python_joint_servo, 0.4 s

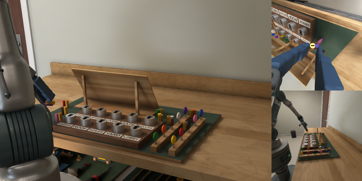R joints -76 23 113 -45 60 86, 290 413 98, 57 -24 -78, -19 89 -41, 23. Torso joints 114. Camera -228 -723 498, 61 74 -30, 76 -65 -5
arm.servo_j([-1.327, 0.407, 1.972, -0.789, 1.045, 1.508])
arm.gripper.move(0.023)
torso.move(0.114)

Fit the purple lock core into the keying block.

arm.servo_j([-1.272, 0.412, 1.926, -0.664, 1.104, 1.101])
arm.gripper.move(0.017)
